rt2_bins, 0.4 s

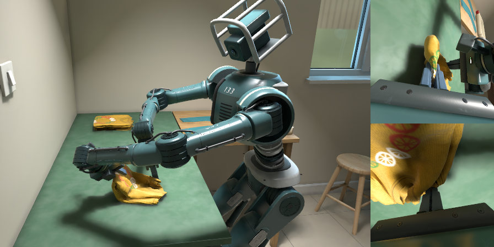R 374 17 21, -22 -1 -98, 3 -100 0, 3. L 501 48 69, -49 -61 -62, -83 12 55, 7. Base. Camera 436 1079 616, -15 -93 -33, -99 15 3

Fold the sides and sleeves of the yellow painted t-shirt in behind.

0 126 125 132 127 123 128 247 128 128 128 128 128 128 243 128 128 128
